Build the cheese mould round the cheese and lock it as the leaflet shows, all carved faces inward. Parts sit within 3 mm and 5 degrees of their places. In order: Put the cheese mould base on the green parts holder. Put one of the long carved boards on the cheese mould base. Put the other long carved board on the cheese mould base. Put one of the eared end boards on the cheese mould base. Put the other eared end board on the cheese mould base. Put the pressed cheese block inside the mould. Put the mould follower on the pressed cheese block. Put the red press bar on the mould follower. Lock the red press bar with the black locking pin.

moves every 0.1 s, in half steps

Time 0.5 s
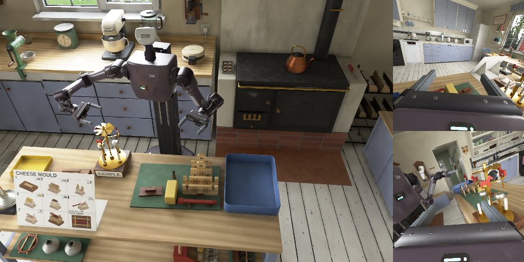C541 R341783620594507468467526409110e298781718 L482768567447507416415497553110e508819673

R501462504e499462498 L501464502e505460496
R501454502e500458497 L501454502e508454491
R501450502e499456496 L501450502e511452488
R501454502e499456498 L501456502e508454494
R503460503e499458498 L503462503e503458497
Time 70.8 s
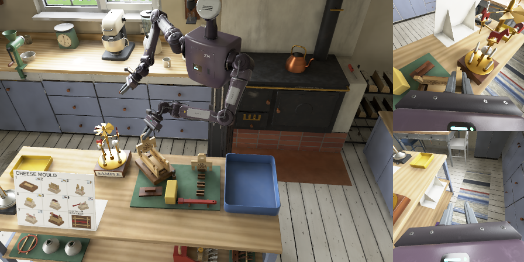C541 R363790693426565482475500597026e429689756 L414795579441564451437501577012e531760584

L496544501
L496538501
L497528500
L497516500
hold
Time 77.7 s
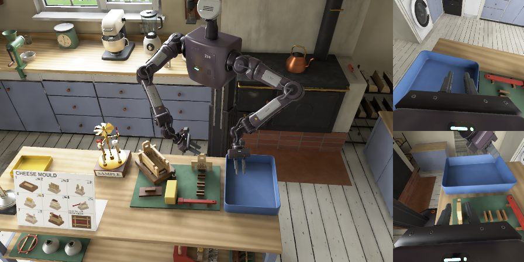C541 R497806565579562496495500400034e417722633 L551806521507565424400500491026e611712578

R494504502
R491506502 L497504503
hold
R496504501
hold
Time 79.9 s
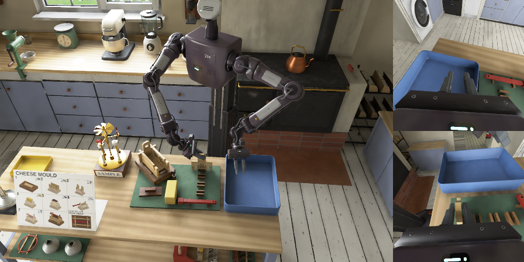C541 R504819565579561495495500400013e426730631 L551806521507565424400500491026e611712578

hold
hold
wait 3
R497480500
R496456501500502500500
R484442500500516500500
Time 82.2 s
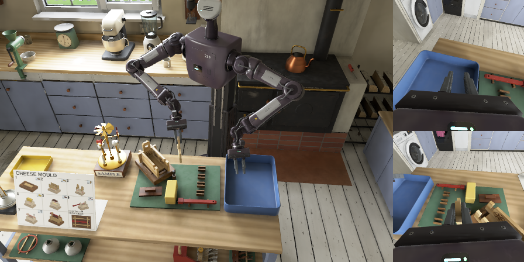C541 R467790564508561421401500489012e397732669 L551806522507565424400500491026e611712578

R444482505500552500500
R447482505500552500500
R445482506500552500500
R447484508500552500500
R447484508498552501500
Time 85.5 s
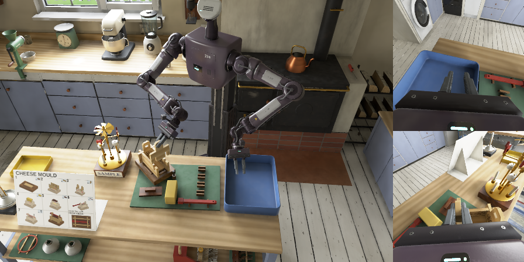C541 R437788555438561450437500578012e414748655 L551806521507565424400500491026e611712578

R494520477500500500500
R496526495
R497532503
R496536501
R497540500
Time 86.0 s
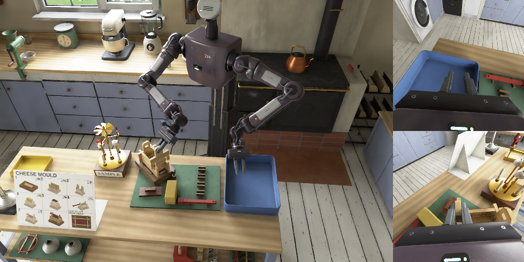C541 R437795552438561450437500578012e415747653 L551806522507565424400500491026e611712578

R497542500
R497536500
R496526501
R497514503
R497508503
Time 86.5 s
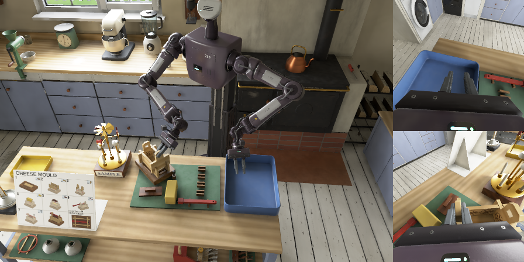C541 R437802552438561450437500578012e416747651 L551806522507565424400500491026e611712578

hold
hold
R497516500
R496530501
R496534501
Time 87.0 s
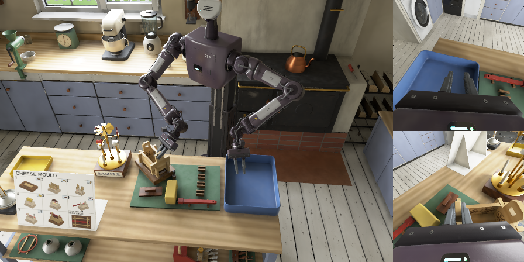C541 R437806552438561450437500578012e417747651 L551806522507565424400500491026e611712578

R497532500
R497526500
R497520500
R498512501500500497500
hold
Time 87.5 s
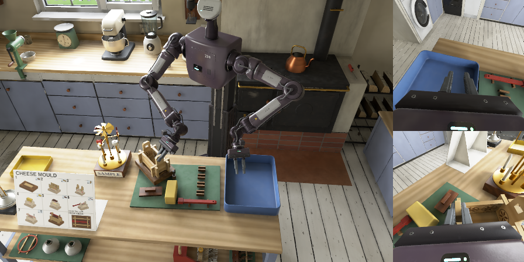C541 R437810552438561451437500578012e418747650 L551806522507565424400500491026e611712578

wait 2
R497506500502500499540
R497506500502500499540
R497506500499500498540
R497506500499500498540
R497506500500500497540
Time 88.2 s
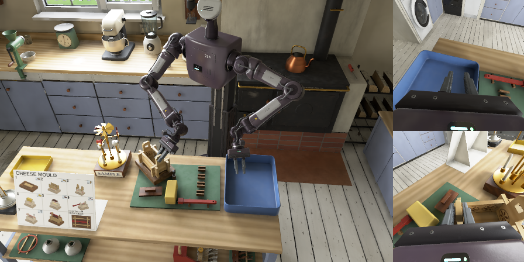C541 R437811552438561450437500578026e418747650 L551806522507565424400500491026e611712578

R496504501502500499540
R496502501500500500536
L497502503
hold
hold
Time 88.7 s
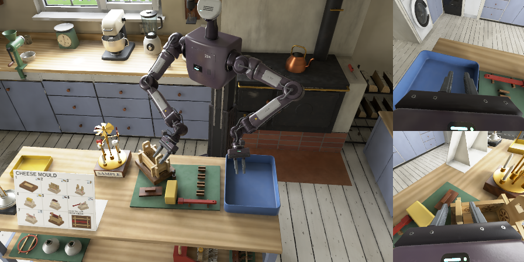C541 R437811552438561450437500578052e418748650 L551806522507565424400500491026e611712578

hold
hold
hold
hold
R500500503
R506484508
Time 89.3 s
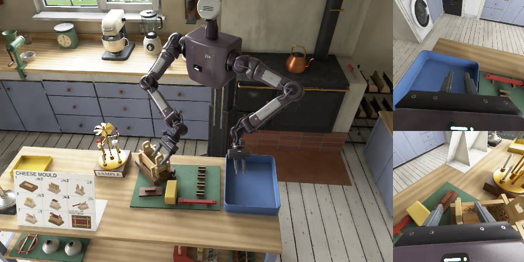C541 R437810552438561450437500578076e418747650 L551806522507565424400500491026e611712578

R512466514
R514446520500496500500
R512434524500488500500
R496428527500474500500
R482428528502462499500
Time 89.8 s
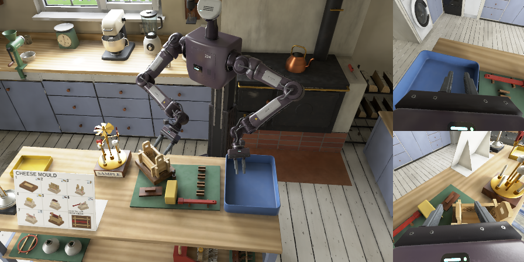C541 R440794558444561444429500571076e410745657 L551806522507565424400500491026e611712578

R472430529500456497500e458496574
R471436527499454498500e471504581
R472442523500458500500e485508567
R479454518500466500500e496508545
R485468513500474500500e502508524
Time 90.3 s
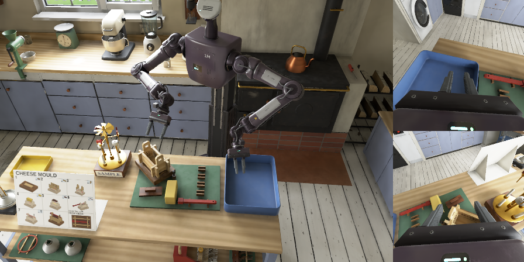C541 R434776565470562427408500539076e401744682 L551806522507565424400500491026e611712578

R486482509500482500500
R490494503
R494502502
hold
hold
hold
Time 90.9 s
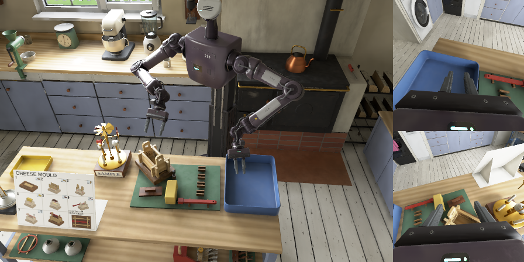C541 R433773566476561425405500531076e400743686 L551806522507565424400500491026e611712578

B500500504
B500499511
B499498519
B499498527
B499498533
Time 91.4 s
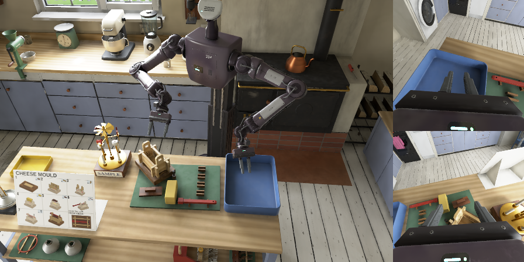C541 R439774561480562424403500526076e399743680 L558807523511565425401501486026e616712583

B499498540
B498498545
B498497551
B498497557
B498496563
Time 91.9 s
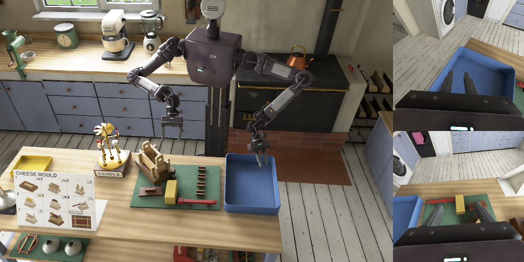C541 R462774549496562421400500505076e398743660 L587806537527565429406501465026e629712605

B498496567
B498495571
B498495575
B498495578
B498495580
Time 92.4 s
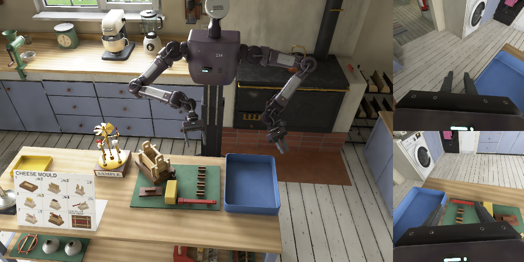C541 R497774541518562423403500477076e404743630 L621806564546565439420501440026e642712640

B498494581
B498494582
L494502502 B498495582
B497495582
B497494580
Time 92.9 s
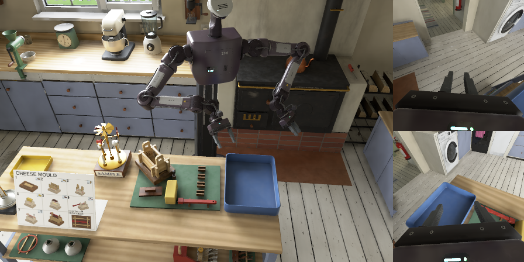C541 R537774543541562433415500448076e421743599 L647806604562565457442501418026e644712683

B498494578
B498495576
B498496572
B498496569
B498495564
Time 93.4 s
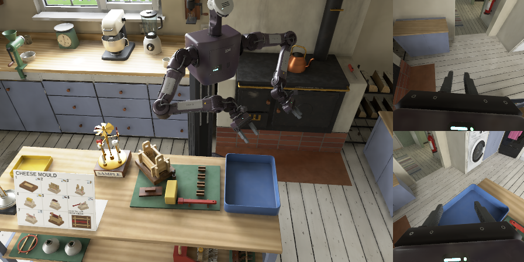C541 R568774555557562446431500428076e444743577 L658806641571565474465501406026e634712721

B498496559
B499496554
B499497548
B499497541
B498497534
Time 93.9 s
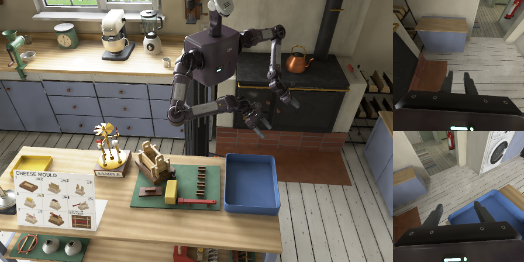C541 R590775567567562459447501415076e464743566 L661806671575565490485501401026e621711745

B498496529
B498497522
B499499514
L490506513 B499500506
hold
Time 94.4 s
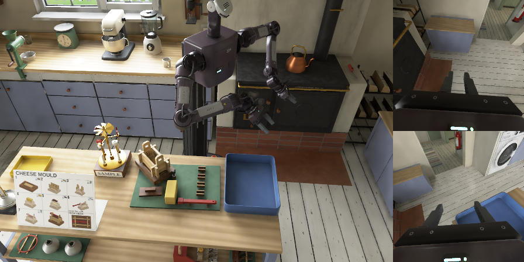C541 R595773575570562463453500412076e472744563 L659806683576565494491501400026e613708754

L493508498
hold
L492504499500500500500
L490504503
hold
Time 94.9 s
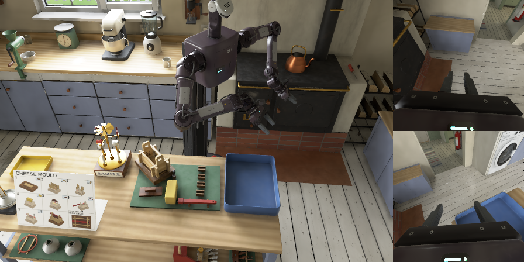C541 R595774574569562463453500412076e472744563 L660806682576565494492501400026e614708754

hold
L491506502
hold
R494502499 L493504501
R479504494501504502500
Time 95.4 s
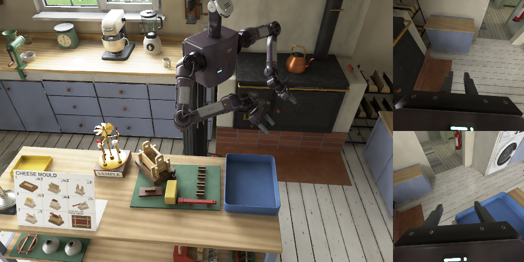C541 R595774574569562463452500412076e472744563 L660806682575565494491501400026e614708754

R463506487504508505500
R440516478505512509500
R418530467507518512500
R407536460509522514500
R403536459510522515500 L491506502
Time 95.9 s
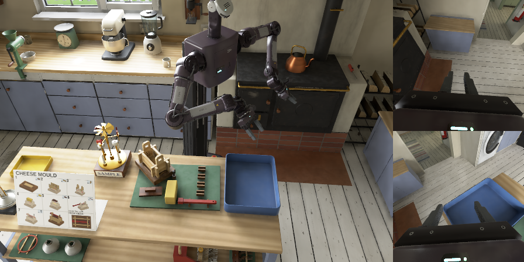C541 R575780566557571458440501420076e462746566 L659806682576565494491501400026e614708754

R400538458513522515500
R397538458513524515500
R397538458512524514500
R399538460512524514500
R397538458513524513500
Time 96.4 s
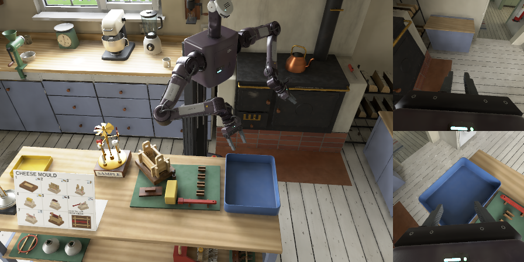C541 R551789556539581456425501433076e447740568 L659806682576565494491501400026e614708754

R399538460515524511500
R396538459515524511500
R396536459515522511500
R396536459515522511500
R396536459515524508500
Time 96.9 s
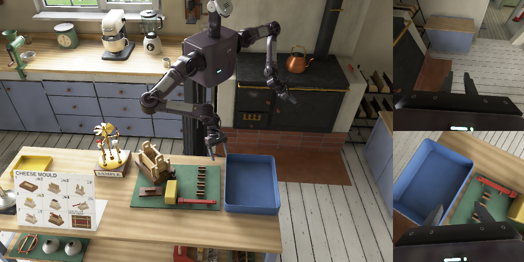C541 R522800544520591463412500453076e432721569 L659806682576565494491501400026e614708754

R395536462515524508500
R394534461515522508500
R395534462516522507500
R397534464515522506500
R398534465515522506500
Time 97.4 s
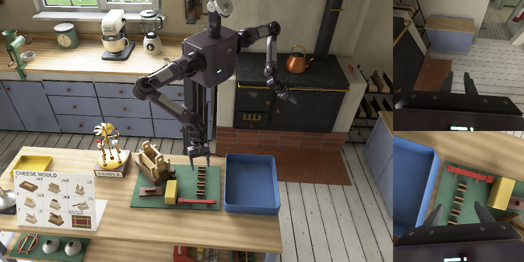C541 R498808534508596474404500471076e427700569 L659806682576565494491501400026e614708754

R399534467517522504500
R401534468517522504500
R401532468515522503500
R401532468517522502500
R405532467517522502500
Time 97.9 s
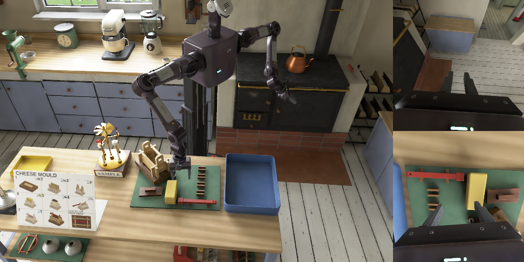C541 R469818523501600492400500494076e427695570 L659806682576565494491501400026e614708754

R413532474514520501500
R425530479511518501500
R450530490507512502500
R476530502503506500500
R491522505
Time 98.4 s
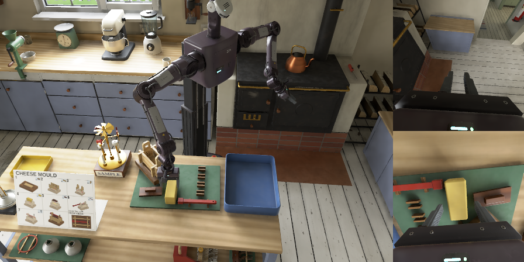C541 R456827518500600501400500506076e427706570 L659806682576565494491501400026e614708754

R495510504
hold
hold
hold
R497510505496500501500
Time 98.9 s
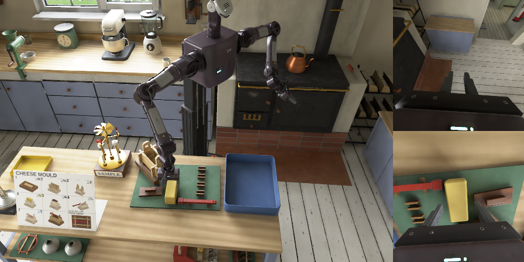C541 R456828518500600501400500505076e427708570 L659806682576565494491501400026e614708754

R499522506
R499524506497500500500
R495518504
R494510505497500500500
hold
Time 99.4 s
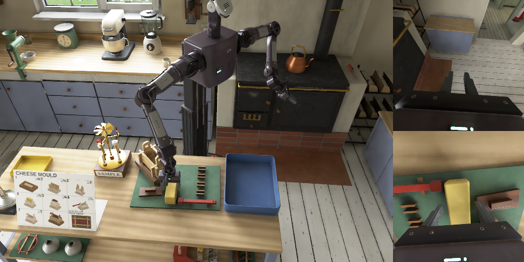C541 R457833518500600500400500505076e427713571 L659806682576565494491501400026e614708754

hold
hold
R494498505498500501460
R494498505498500501460
R494498505499500498460
hold
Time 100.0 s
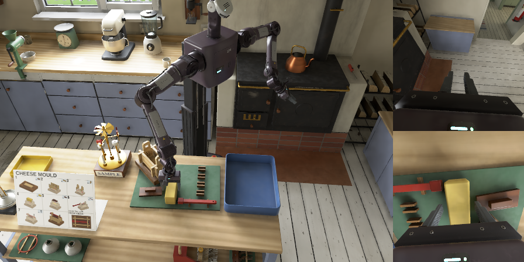C541 R457833518500600499400500504076e427713571 L659806682576565494491501400026e614708754

R494498505498502501500
hold
hold
R494498505497500500460
R494498505497500500460
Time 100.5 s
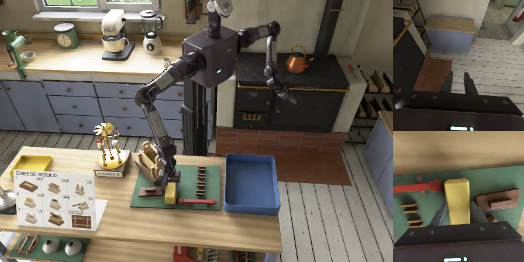C541 R457833518500600499400500505056e427713571 L659806682576565494491501400026e614708754

R494500505500500500490
R494500505500500500490
R494500505497500500490
hold
hold
hold
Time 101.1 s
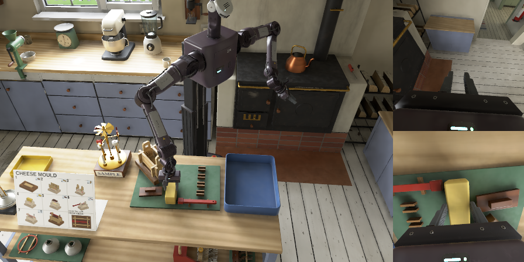C541 R457833518500600500400500504055e427713571 L659806682576565494491501400026e614708754

hold
R493476504
R491448508497498500500
R487420513497490500500
R483404527497482500500
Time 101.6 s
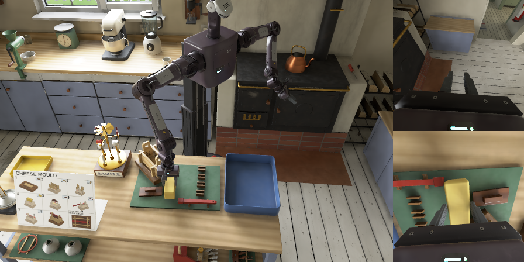C541 R456822520500600500400500499055e427700570 L659806681576565494491501400026e614708754

R483394535497476500500
R482392538497474500500
R484394537497474500500
R480398538498474501500
R474406547500472500500
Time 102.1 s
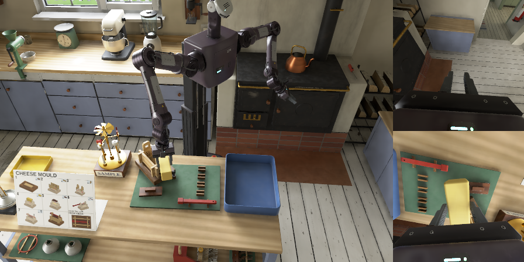C541 R451796529500600498402500479055e431666578 L659806682576565494491501400026e614708754

R468414558499470498500
R458434574500470500500
R451456588498470501500
R446478595498472501500
R443492597500474500500
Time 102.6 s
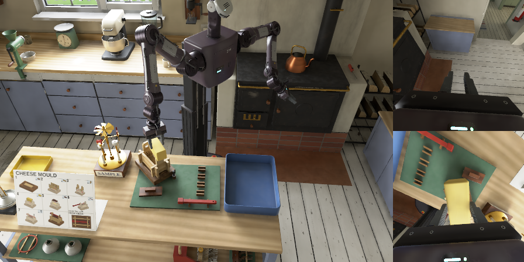C541 R439780552502600496413500451055e434647598 L659806682576565494491501400026e614708754

R443500594502474499500
R447504586500476500500e498492523
R461522566500484500500e483512504
R476536540500492500500e479526478
R488534517500496500500e486530467
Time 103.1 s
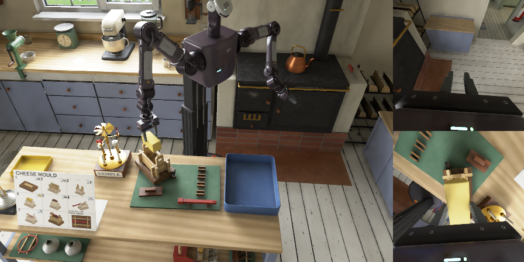C541 R429785569503600496422500438055e432646605 L659806682576565494491501400026e614709753

R495524504
hold
R498502504
hold
hold
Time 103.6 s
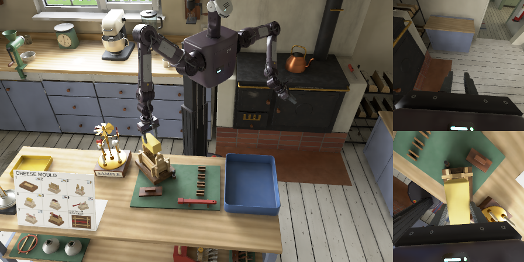C541 R429788569502600496422500438055e430648603 L659806682576565494491501400026e614708754

hold
hold
R498500504
R496498508
hold
hold
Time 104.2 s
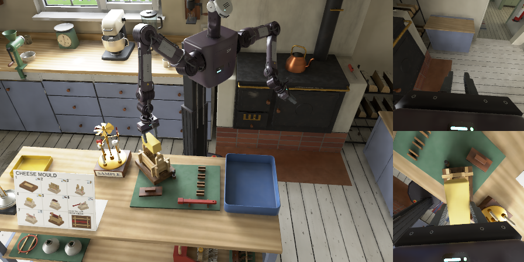C541 R429788569502600496422500438055e431647603 L659806682576565494491501400026e614709753

hold
hold
hold
L495504504
hold
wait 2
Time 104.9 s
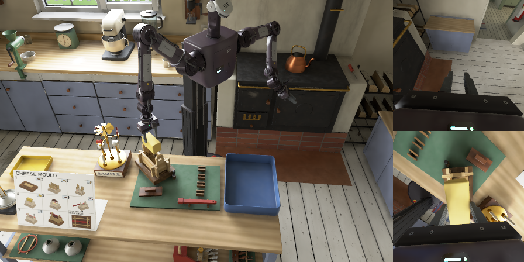C541 R429788570502600496422500438055e431647603 L659806682576565494491501400026e614708754

R497508500503500500500
R499520496
R500532497501498502500
R498540501
R497550503500500500500
